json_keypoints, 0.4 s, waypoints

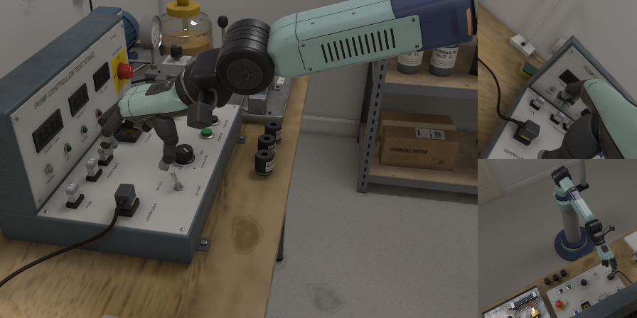R 124 815 176, 8 28 -96, -1 96 28, 68, tips 15 5 124, 23 88 125, 6 88 125, -10 41 66, -22 39 60. Camera -474 543 594, 82 16 -56, 19 -98 0
{"arm": {"points": [114.2, 781.0, 290.5, 123.8, 772.4, 163.3, 123.2, 857.1, 188.2], "thumb": [14.8, 4.8, 124.1], "index": [23.4, 88.4, 125.4], "middle": [6.3, 87.8, 125.2], "ring": [-10.2, 40.6, 66.3], "little": [-21.6, 38.7, 59.9]}}

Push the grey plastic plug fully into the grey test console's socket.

{"done": true}
